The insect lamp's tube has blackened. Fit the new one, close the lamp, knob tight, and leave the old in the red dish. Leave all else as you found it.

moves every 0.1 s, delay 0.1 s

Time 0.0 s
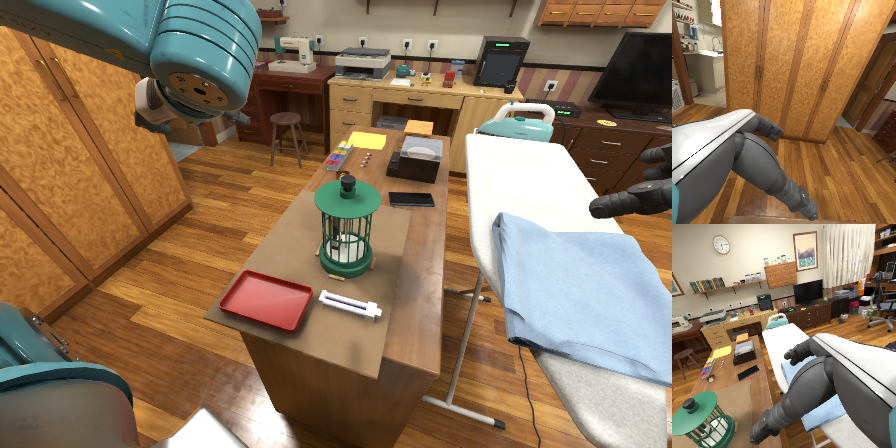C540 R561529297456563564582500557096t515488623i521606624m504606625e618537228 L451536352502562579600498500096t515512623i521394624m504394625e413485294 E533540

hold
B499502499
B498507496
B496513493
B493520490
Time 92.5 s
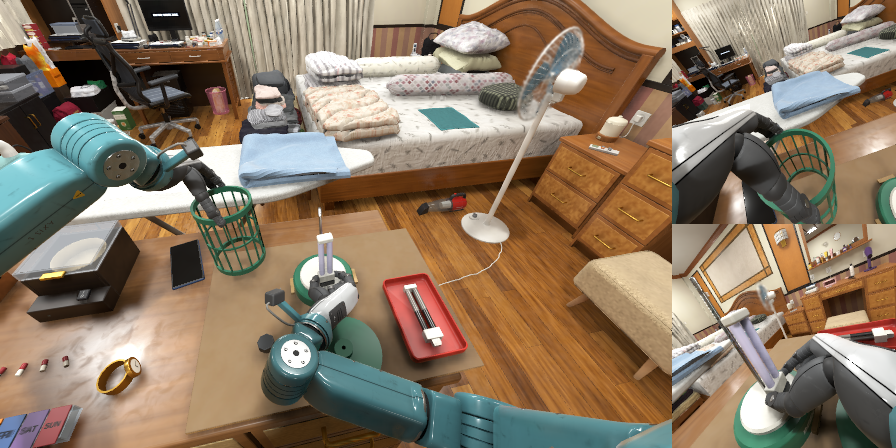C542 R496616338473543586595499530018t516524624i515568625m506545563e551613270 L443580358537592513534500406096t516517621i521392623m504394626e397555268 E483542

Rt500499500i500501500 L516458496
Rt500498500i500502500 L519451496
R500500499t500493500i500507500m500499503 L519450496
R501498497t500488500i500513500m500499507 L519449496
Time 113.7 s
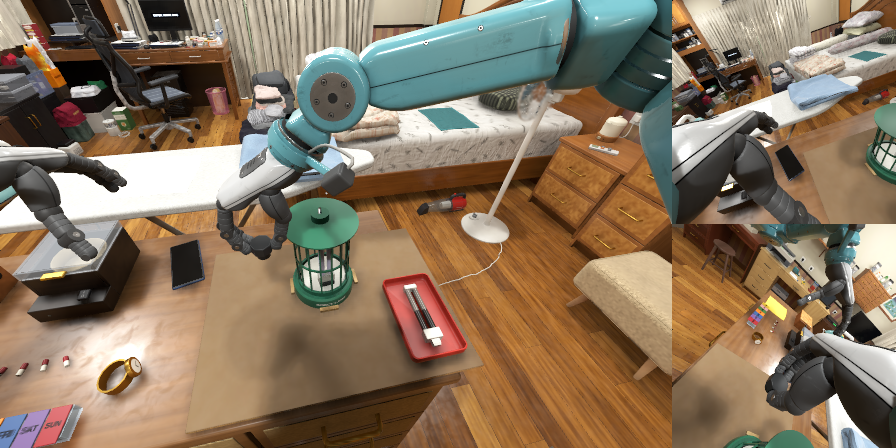C542 R476567321500600500400500493024t515528624i524567625m506566625e570509314 L424559320537592514534500406096t514527614i521379615m504378616e373546238 E483542

R525499537500481500500
R525503537500478500500
R524504536500477500500e494522508
R523505535501478499500e488515506
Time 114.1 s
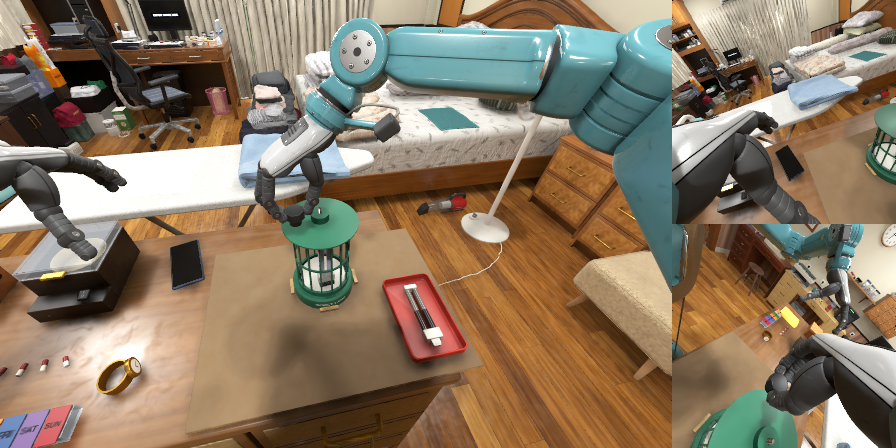C542 R487567336499600499407499464024t515528624i524567625m506566625e572521318 L424559320537592514534500406096t514527614i521379615m504378616e373546238 E483542

R519504529501482499500
R513503520501487500500
R508502511500492500500
hold
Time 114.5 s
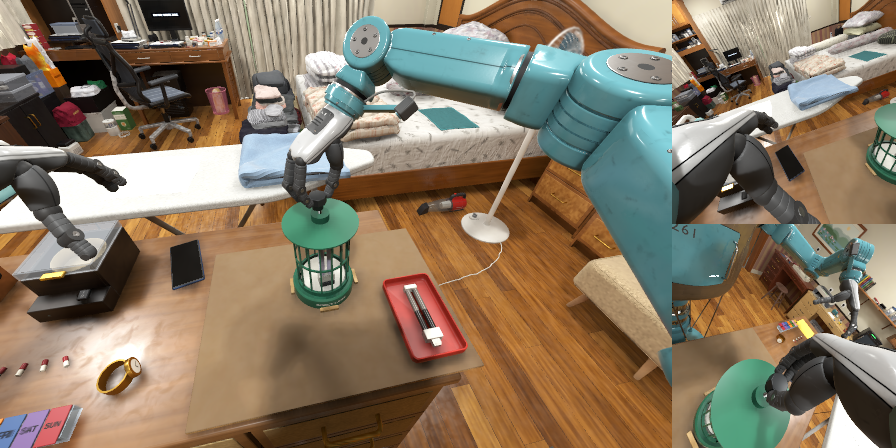C542 R493568346499600499416499446024t515528624i524567625m506566625e567525320 L424558320537592514534500406096t514527614i521379615m504378616e373546238 E483542

hold
hold
R500500500501500499500
R499501501
R499503501501501500500
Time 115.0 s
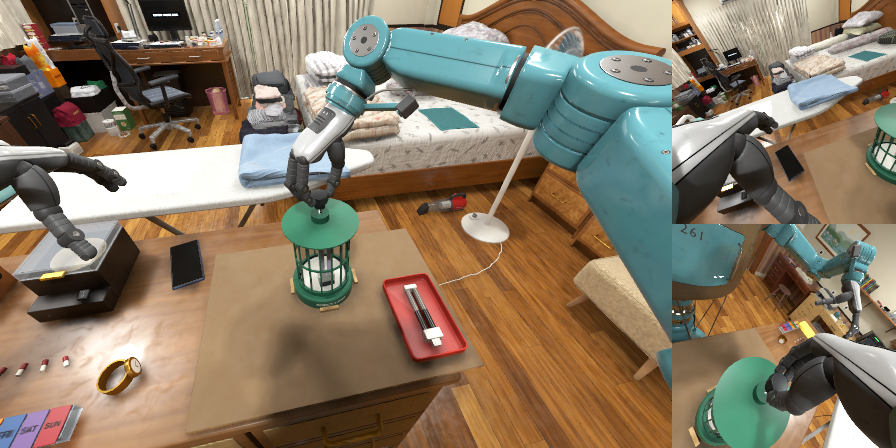C542 R493568346500600500416500445024t515528624i524567625m506566625e567525320 L424559320537592514534500406096t514527614i521379615m504378616e373546238 E483542

R500504500501501500500
R501505500
R500505500
R499505500
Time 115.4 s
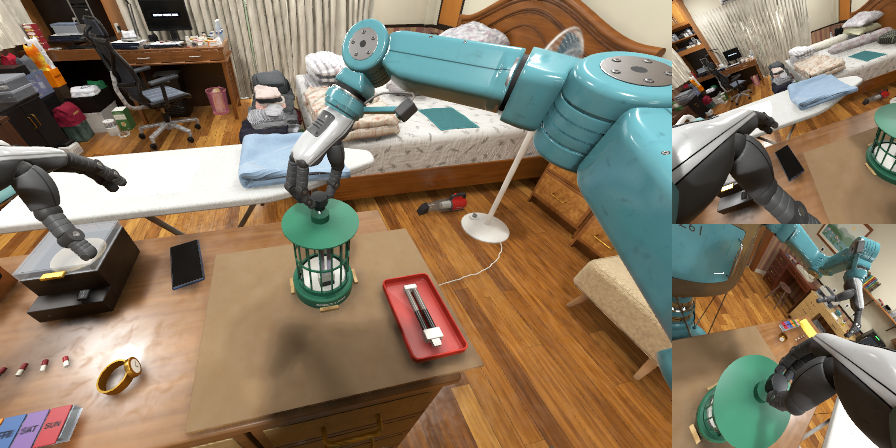C542 R493570346501600501416501446024t515528624i524567625m506566625e567526320 L424558320537592514534500406096t514527614i521379615m504378616e373546238 E483542

R500504500
R500503500
hold
hold
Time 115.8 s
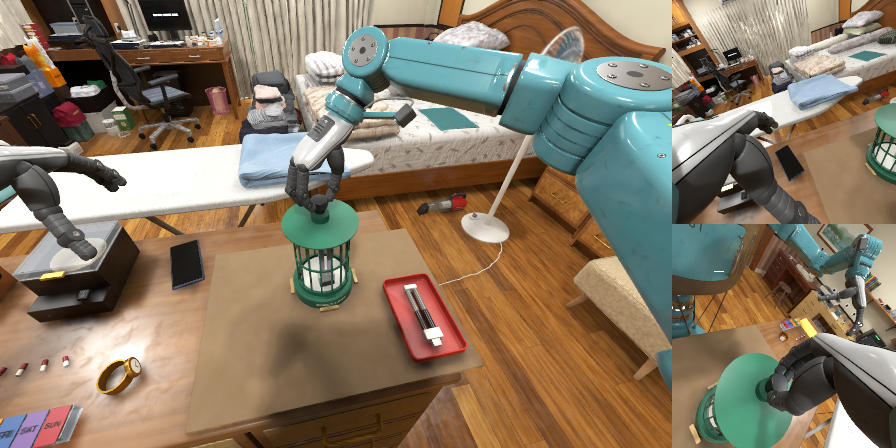C542 R493571346500600501416501446024t515527624i524566625m506566624e568527320 L424558320537592514534500406096t514527614i521379615m504378616e373546238 E483542

hold
hold
hold
R500501500499503500500
R501501500499509500500
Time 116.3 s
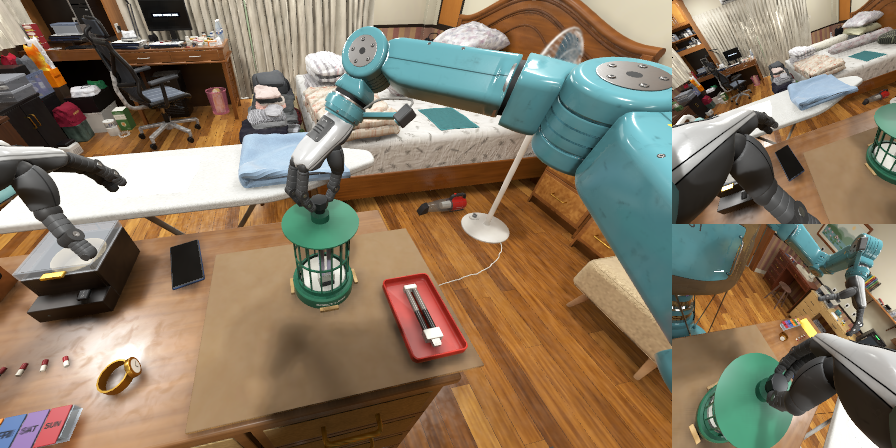C542 R493571346500600501416501446024t515527624i524566625m506566624e568527320 L424559320537592514534500406096t514527614i521379615m504378616e373546238 E483542

R501501499499517500500e518493495
R501501500500526500500
R501501500500538500500
R500501500500548500500e529476485
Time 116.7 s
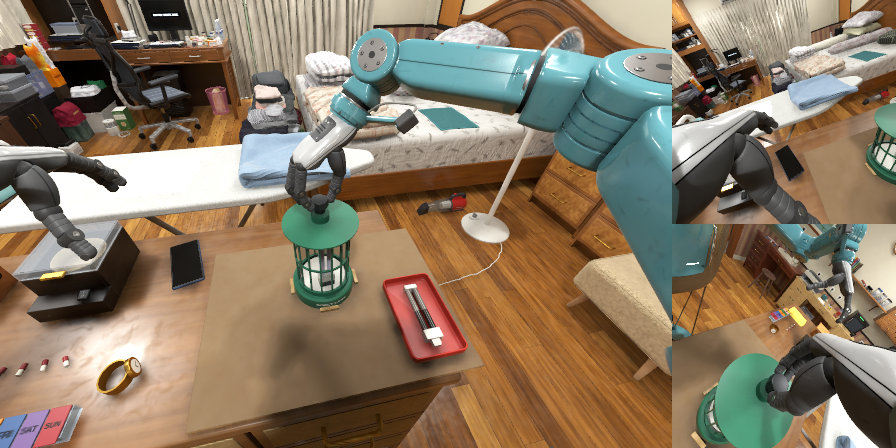C542 R493571346501600500404501473024t514527624i524566625m507566624e577523317 L424559320537592514534500406096t514527614i521379615m504378616e373546238 E483542

R500501500500548501500
R500501500500544501500e508463483
R500501500500541500500
R500501500500540500500t503515496m499493498
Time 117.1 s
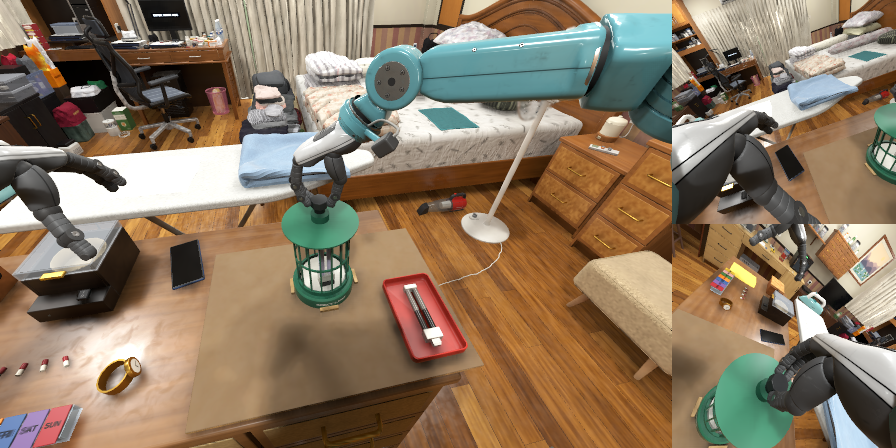C542 R493571346500600500408500538024t514527624i524566625m507566624e580508311 L424558320537592514534500406096t514527614i521379615m504378616e373546238 E483542

R500501500500540500500e482470488
R500501500500542500500e483489498
R500501500500548500500e478499505
R500501501500555500500
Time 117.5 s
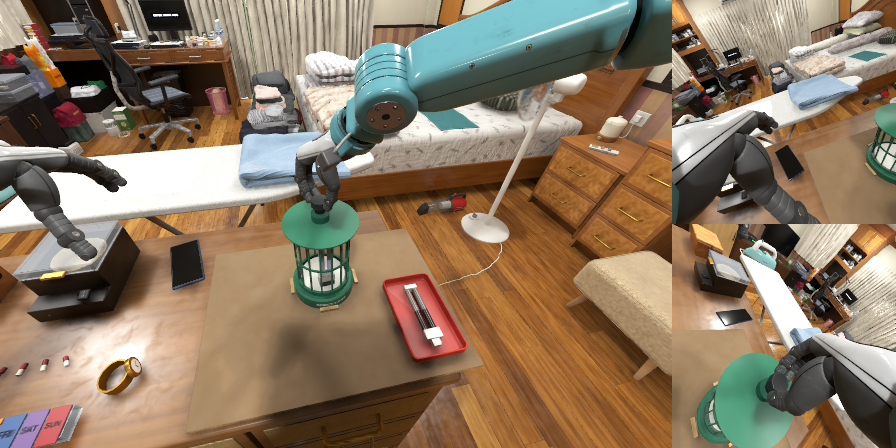C542 R493571346500600500445500583024t515528624i524567625m506566624e573500308 L424559320537592514534500406096t514527614i521379615m504378616e373546238 E483542

R500501501500558500500
R500501501500559500500e444489496
R500501501500559500500e447504502
R500501501500559500500e454520509
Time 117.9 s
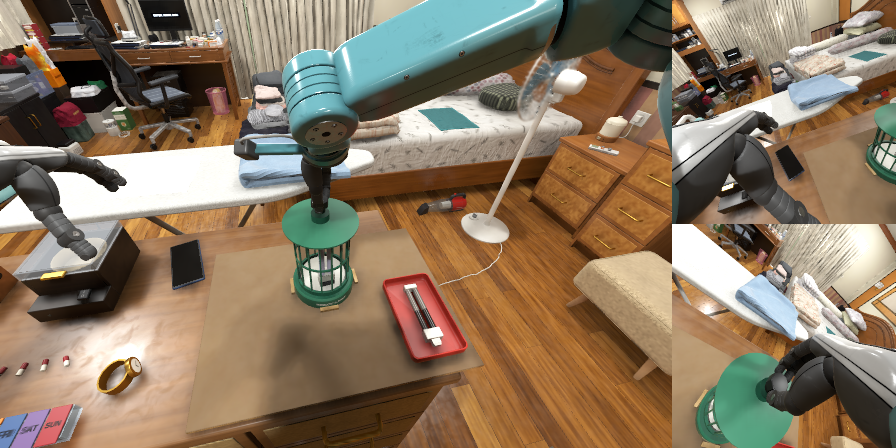C542 R493571346500600500524500597024t516527624i524566625m506565624e552498309 L424559320537592514534500406096t514527614i521379615m504378616e373546238 E483542

R500501500500559500500
R500501499500554499500
R500501498500535499500
hold
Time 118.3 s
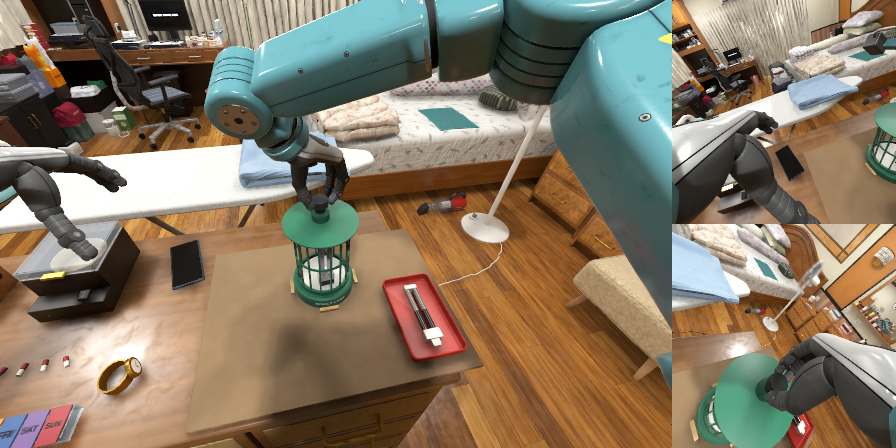C542 R493571346500600500586500551024t516527624i524567625m506565625e537506310 L424559320537592514534500406096t514527614i521379615m504378616e373546238 E483542

hold
R500501499
hold
hold
